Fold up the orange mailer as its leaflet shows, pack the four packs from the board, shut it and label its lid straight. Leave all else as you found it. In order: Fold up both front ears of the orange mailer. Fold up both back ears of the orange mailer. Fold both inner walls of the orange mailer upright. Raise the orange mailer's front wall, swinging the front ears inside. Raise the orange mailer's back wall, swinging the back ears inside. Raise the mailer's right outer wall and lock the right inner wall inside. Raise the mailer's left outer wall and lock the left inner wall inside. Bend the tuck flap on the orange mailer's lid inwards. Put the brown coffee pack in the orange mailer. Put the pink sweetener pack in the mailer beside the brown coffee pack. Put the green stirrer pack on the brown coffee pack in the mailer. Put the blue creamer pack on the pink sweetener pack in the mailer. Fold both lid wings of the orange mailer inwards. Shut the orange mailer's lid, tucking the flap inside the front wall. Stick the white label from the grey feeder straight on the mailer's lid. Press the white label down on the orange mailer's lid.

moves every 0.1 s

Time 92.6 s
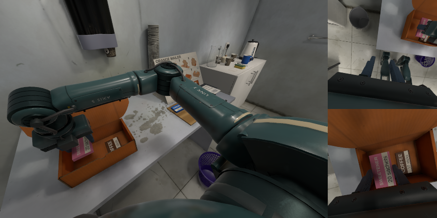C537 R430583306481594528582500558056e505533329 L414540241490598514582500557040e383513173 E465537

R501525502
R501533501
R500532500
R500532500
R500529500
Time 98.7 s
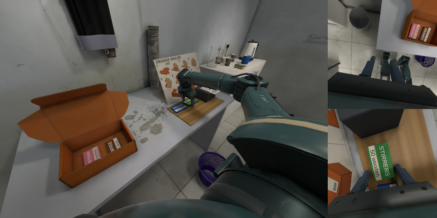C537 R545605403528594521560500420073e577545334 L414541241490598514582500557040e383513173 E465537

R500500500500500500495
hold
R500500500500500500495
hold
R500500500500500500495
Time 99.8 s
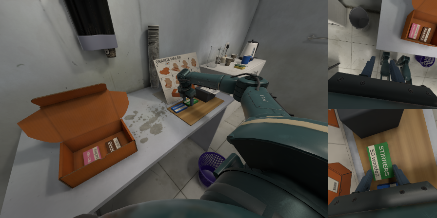C537 R545605403528594521560500420057e577545334 L414541241490598514582500557040e383513173 E465537

R500485500
R498470499499498500500
R490460491498490501500
R480461481496481502500
R469464469496475502500e511487494
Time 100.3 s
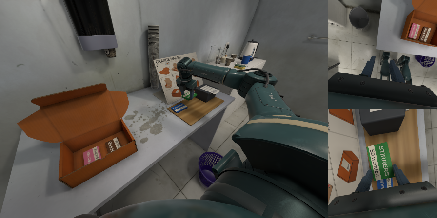C537 R539589398522595522573499432057e579541333 L414541241490598514582500557040e383513173 E465537

R460470461496475502500e505488497
R455476456497476502500
R453481454497478502500
R452484453498479502500
R451487453498479501500
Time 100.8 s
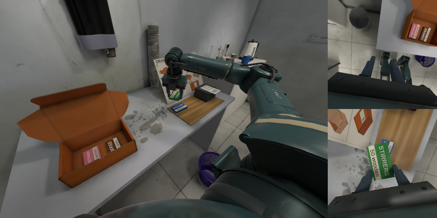C537 R515577375509596525595500467057e580536333 L414541241490598514582500557040e383513173 E465537

R451490453499480501500
R450491452499482501500e474492510
R451492452499483501500e471492510
R451494452500482501500e465492510
R452496453501481501500e463492508
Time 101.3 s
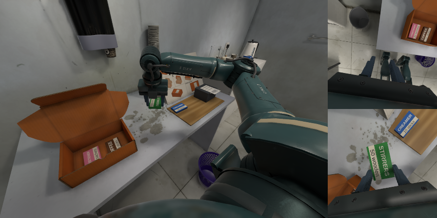C537 R490574350500596526600500501057e566533338 L414541241490598514582500557040e383513173 E465537

R451497452501480502500
R451500453501480502500
R451502453502479501500
R451506452503478501500
R453510454503477501500
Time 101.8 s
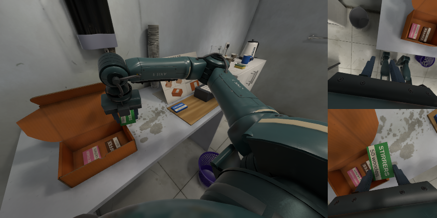C537 R466573328489595528594501534057e542530340 L414540241490598514582500557040e383513173 E465537

R457521459504478501500
R464528466504481501500
R479521480502489501500
R493508493500496501500
R500501500
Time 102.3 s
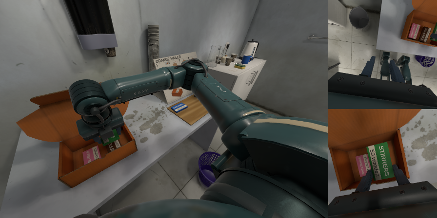C537 R451582314480594528582500558057e525533338 L414540241490598514582500557040e383513173 E465537

hold
R500503500
R499516500
R498531499
R498540499
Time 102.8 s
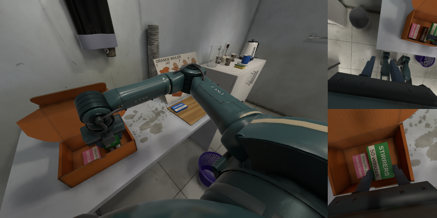C537 R451591314481594528582500557057e525536338 L414540241490598514582500557040e383513173 E465537

R500539500
R500528500
R500516500
R500509499
R500508500
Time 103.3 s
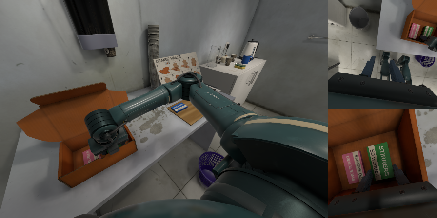C537 R451602314480594528582500558057e525543338 L414540241490598514582500557040e383513173 E465537

R500505500
hold
hold
R500501500500500500511
R500498500
R500480500
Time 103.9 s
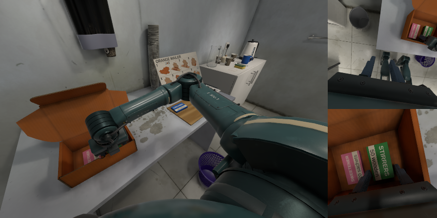C537 R451603314480594528582500557068e525544338 L414540241490598514582500557040e383513173 E465537

R500461500
R500451500
R502452501500501500514
R508463509498510499500
R517478518495521499500
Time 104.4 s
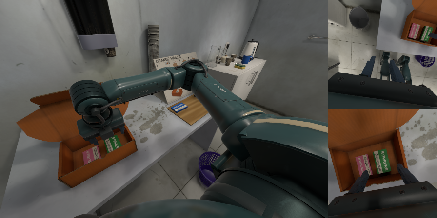C537 R452581315482594528585500553082e526533338 L414540241490598514582500557040e383513173 E465537

R529489530495527499500
R538493538496528499500e537496506
R543496543496528498500e542497505
R544499544497527498500
R544502544498524498500
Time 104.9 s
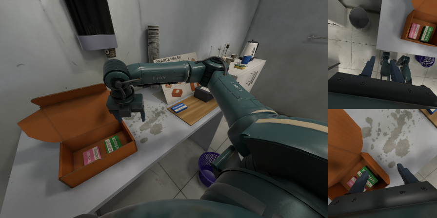C537 R471578334497597526600501506082e545532340 L414541241490598514582500557040e383513173 E465537

R544502545499521499500
R544503545500520499500
R544504545501520498500
R544506545501521498500
R543506544501521498500
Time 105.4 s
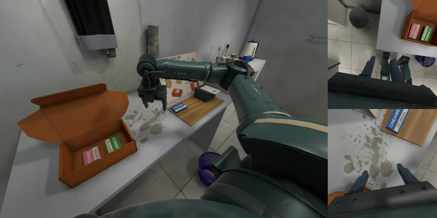C537 R495580357509597524595499469082e564535338 L414541241490598514582500557040e383513173 E465537

R544507544502522498500
R543508545502523498500
R543511544503524498500
R542513543504525498500e509503497
R539518539505524498500e504502499
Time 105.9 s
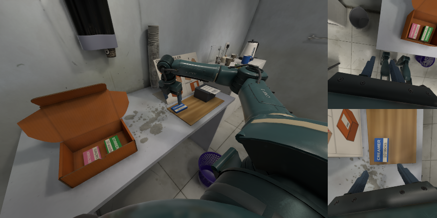C537 R518585380521595521573498432082e573538336 L414541241490598514582500557040e383513173 E465537

R532520533505521498500
R518514519503512498500
R506506507
hold
hold
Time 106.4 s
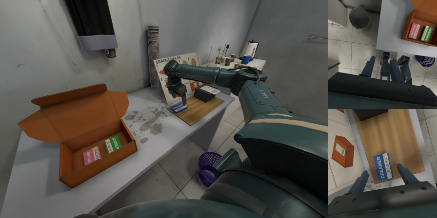C537 R527591389528594520558500419082e573539336 L414541241490598514582500557040e383513173 E465537

hold
hold
R499499500
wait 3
R501509500
R502518501
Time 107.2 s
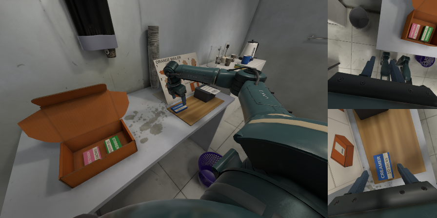C537 R527594389528594520559500419082e573540336 L414541241490598514582500557040e383513173 E465537

R503522501
R502522501
R501522500
R501521500
R500513500
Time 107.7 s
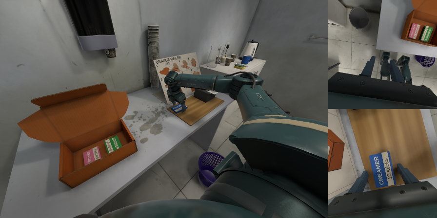C537 R528605389528594520559500419082e573544336 L414541241490598514582500557040e383513173 E465537

hold
hold
R500500500500500500495
hold
R500500500500500500495
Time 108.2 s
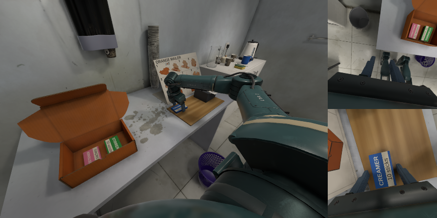C537 R527605389528594520559500419073e573544336 L414541241490598514582500557040e383513173 E465537

hold
R500500500500500500495
hold
R500500500500500500495
hold
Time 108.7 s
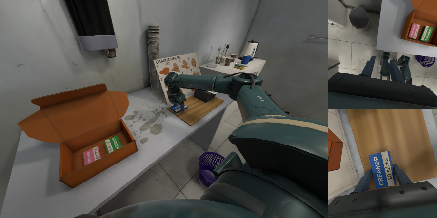C537 R527605389528594520559500419062e573544336 L414541241490598514582500557040e383513173 E465537

R500500500500500500495
hold
R500500500500500500495
hold
R500500500500500500495
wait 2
R500485500
R499469499500499501500
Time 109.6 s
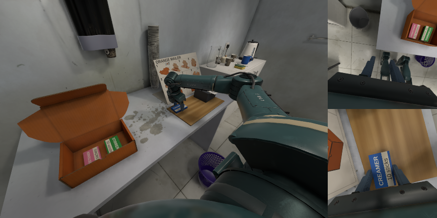C537 R527603389528594520559500419057e573543336 L414541241490599514582500557040e383513173 E465537

R492454494499492501500
R485448486497484501500
R474448477496479502500
R465452470496477502500
R458459464496478501500
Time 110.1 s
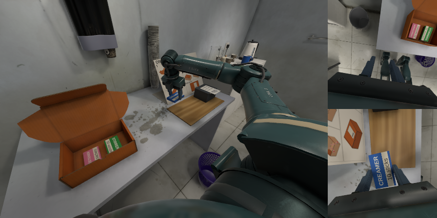C537 R517578381519596523579499438057e573536335 L414541241490598514582500557040e383513173 E465537

R454465461497479501500e480483505
R452471458498479502500
R452475458498479502500e474481504
R451478457499480501500e470478503
R450481457499481501500e467474501
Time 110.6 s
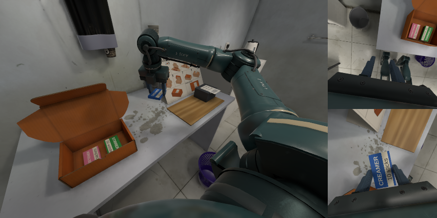C537 R493562359508597525596499472057e561526338 L414541241490599514582500557040e383513173 E465537

R449484456499482501500e463474499
R449487456500483501500e460480498
R448491455501482502500e457487497
R448494455501481502500e455490495
R449499455501480501500e454493493
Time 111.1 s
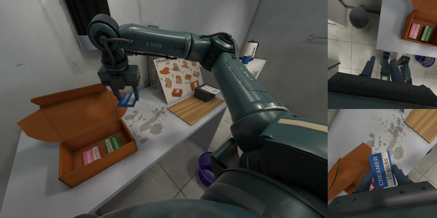C537 R468556339499596526600501501057e539516337 L414541241490599514582500557040e383513173 E465537

R448503455501479501500e453496490
R448510456502478501500e453500488
R450516457503477502500e455504487
R453527460504476502500e458509487
R459538465504477502500
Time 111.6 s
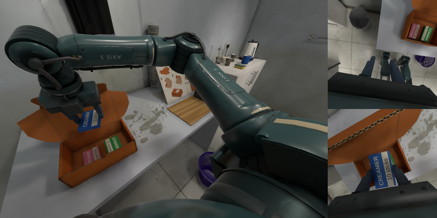C537 R439563314486595528590501544057e514517330 L414541241490598514582500557040e383513173 E465537

R469551474503484501500
R480555483502491501500
R490538492
R497515498
hold
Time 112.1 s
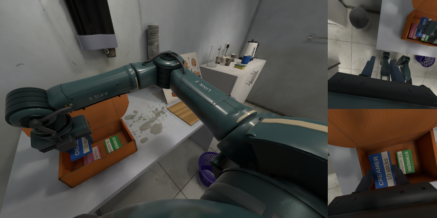C537 R429583305480594528582500558057e505526328 L414541241490598514582500557040e383513173 E465537

hold
hold
hold
R501500501
hold
hold
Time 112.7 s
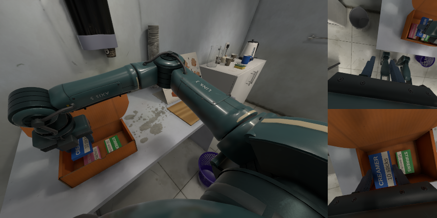C537 R430583306480594528582500558057e505526328 L414541241490598514582500557040e383513173 E465537

hold
R501516501
R502533502
R502542502
R501538501
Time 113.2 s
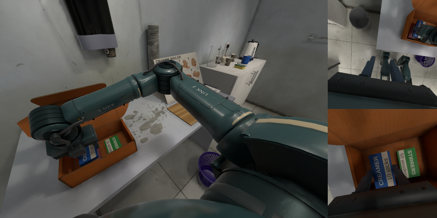C537 R430596307480594528582500558057e505531329 L414541241490598514582500557040e383513173 E465537

R501528499
R500516500
R500509500
R500508500
R500505500
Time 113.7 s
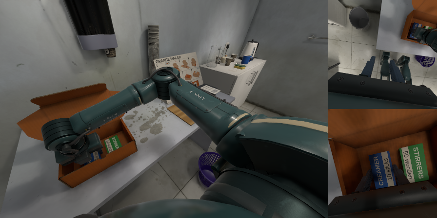C537 R430603307480594528582500558057e504536329 L414541241490598514582500557040e383513173 E465537

R500502500
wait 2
R500501500500500500511
R500497500
R500480500
R500461500
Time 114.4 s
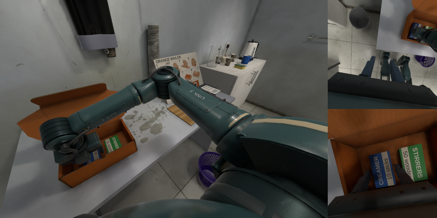C537 R430602306481594528582499558068e504535329 L414541241490599514582500557040e383513173 E465537

R500452500
R502450500499501500495 L499498501500498499510
R511447497494508501500 L496487507500490495500
R521445495489515503495 L492477513500482491500
R528445500486520503500 L488478520500477489500
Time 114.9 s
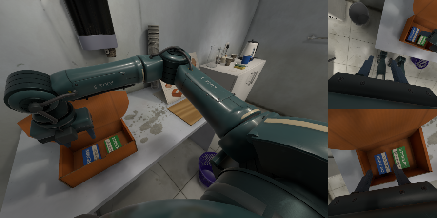C537 R433576306481595525586504551058e510522330 L413537243494599514576496565050e384511175 E465537

R531448506485523501495 L485487525499475488500
R532450514483526499500 L481494532498474488500
R531453520483527498500 L479498537498475488500e500489523
R530459528483526498500 L477502540497475489500e500489525
R528464533484526497500 L476505541496475489500e500492529
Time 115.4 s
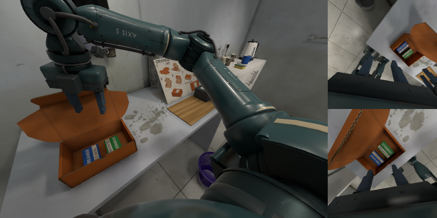C537 R451548313486599502599514503053e526516334 L403532261512599511534486593050e383506186 E465537

R526469539484527497500 L475510544495476489500e499495535
R523474543484527496497e523492501 L474512546495477489500e500497538
R520479547485527497500e520490499 L475514545494477490500e501498540
R516486550485526497500e512496500 L477516543493476490500e503501542
R512495554485526497500e504504501 L478518541492476490500
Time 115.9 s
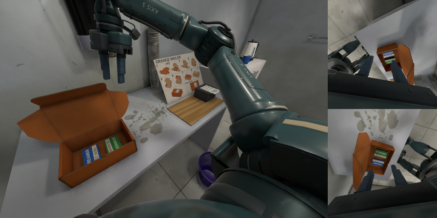C537 R462535336486597480589503454050e537513335 L391538284528596508489495599050e384504207 E465537

R509505558484527497500 L478519541491476489500
R504518555484526496500 L481520538491477490500
R500530551485524495500 L484522535490477490500
R495543540488518495500 L489526532490479491500
R493548530492512496500 L493528528491482492500
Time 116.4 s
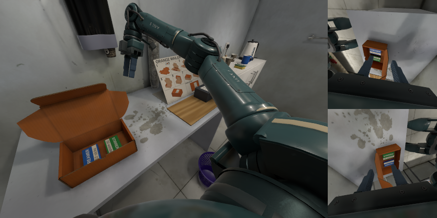C537 R465545362480590460561480423050e529520336 L382549303543590506451518586050e388512232 E465537

R495535517497506498500 L497520517495489495500
R498513506500502499500 L499508506
hold
hold
hold
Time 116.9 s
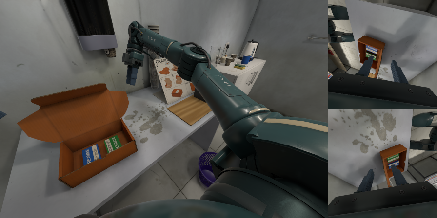C537 R464554367480589459556476421050e524524336 L381555307546589506444524579050e390517238 E465537

hold
L499499500
hold
hold
hold
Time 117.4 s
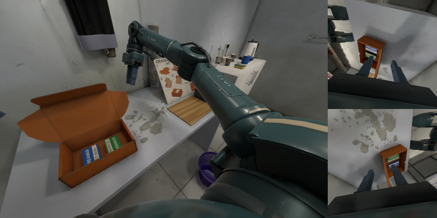C537 R464554367480589459556476421050e524524336 L381554307546589506444524580050e390517238 E465537

R495507494500500500480 L508506504499500500480
R489513488 L515513507
R487517485 L518517509500500500500
R487516484 L517516508
R487516485 L517516508
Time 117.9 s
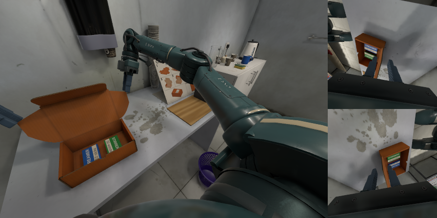C537 R458561360480589459556476421030e527527338 L388561311546589505444524580030e389518237 E465537

R488516486 L516515508
R492510491 L510510505
hold
hold
R500500500500500500470 L500500500500500500470
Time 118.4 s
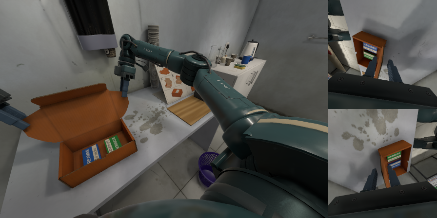C537 R455564357480589459556476421030e527529338 L392564312546589506444524579029e389519238 E465537

hold
hold
hold
hold
hold
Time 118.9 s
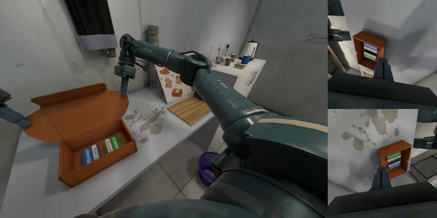C537 R455564357480589459556476421002e527529338 L392564312546589505444524580002e389519238 E465537

hold
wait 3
R502499497503509500500 L502499497501491503500e495487482
R504498492506518500500 L505498494502482506500
R506498489507523500500 L508498492502477507500
R505499490506523500500e535491502 L509499492502477506500
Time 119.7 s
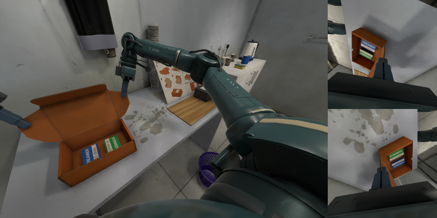C537 R456564355474591468542481411002e538528340 L393564311539591513431520570002e386512228 E465537

R503499490505523500500 L509500493502477506500
R503500490506523500500 L509500494502477506500
R502500490506523501500 L509500495503477505500
R501501490505523501500 L509501496503477505500e501489481
R500501490505524501500 L510501496503476505500e501492485
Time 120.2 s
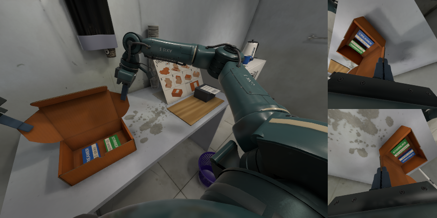C537 R458563349465593491503492400002e550524339 L398563307521593530407509537002e385504215 E465537

R500502490505523501500 L510502497503477504500e501494489
R499502490504523502500 L510502498503477504500e503492493
R499503490504524502500 L510502499503477504500e503493497
R498503490504524502500 L510502500504477503500e507490501
R497503491503523502500 L510503500504477503500e508490504
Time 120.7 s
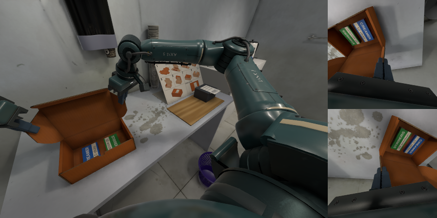C537 R458563343463591517459500409002e553518337 L404563305497591541400500492002e387500211 E465537

R496504491503523503500 L510503501504477502500e508491508
R496504491503523503500 L509503502504477502500e510488511
R495504492503524503500 L509503502504477502500e512488514
R495504492502523504500 L509503502505477502500e510494517
R494505493502523504500 L509503503505476501500e511495519
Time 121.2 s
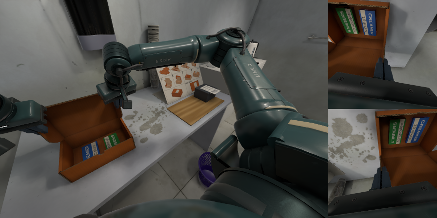C537 R456564339467587536428502430002e546513336 L409565306478588543410499457002e392495217 E465537

R494505494503522505500 L508504504506478501500
R498509495507514508500 L506507501510486505500
R503513495513505511500 L504512496514494510500e503499506
R506517495517500512500 L503515493517498513500e496509508
R505519497518499512500 L501517494517500514500e494515514
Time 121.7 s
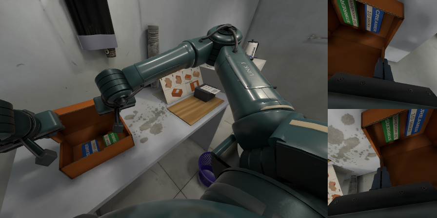C537 R455569335462572559415498448002e541512335 L413569305458572555422503437002e395494223 E465537

R504520498519499512500 L500518496517501515500e490524519
R504521499518499512500 L500519496517501514500e491530525
R502521501518499512500 L499520498517501514500e497531531
R502521502517500511500 L498519499516501514500e503529534
R501514501511500507500 L499512500511500508500
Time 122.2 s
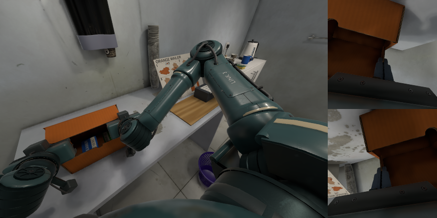C537 R456577334448541575417497444002e533522338 L413578304447542574420503441002e393508236 E465537

R501506501 L499505500
L499500500500499500500
L499500500
hold
hold
L499500500500499500514
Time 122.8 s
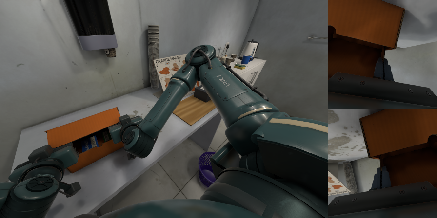C537 R456580334446534577417498444002e531524338 L413580304445534576419502441002e393510238 E465537

hold
hold
hold
L504498495499500499500
L511493485497500498500
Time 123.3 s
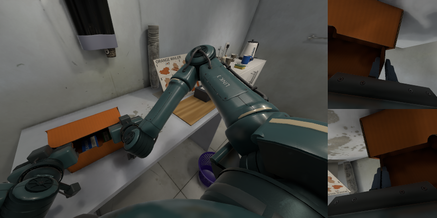C537 R456580334446534577417498444002e531524338 L414579302445535576420503440016e393510238 E465537

L511490478494500495500
L503489477490500493500e493479469
L492490479487500491500e488481455
L486491484486500490500e482492447
L488480489488501493529e487493449
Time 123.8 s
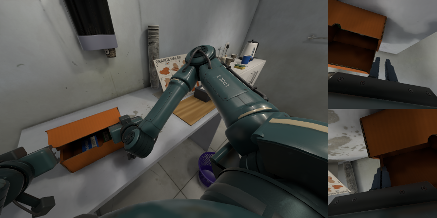C537 R456580334447534578417498444002e531524338 L412574292451557566420502440016e388503221 E465537

L494459495492503498500e500482455
L500442499493506504500e511472460
L502438502490509507500e516471465
L504440503487512510500e517475473
L506443506484515512500e517479483
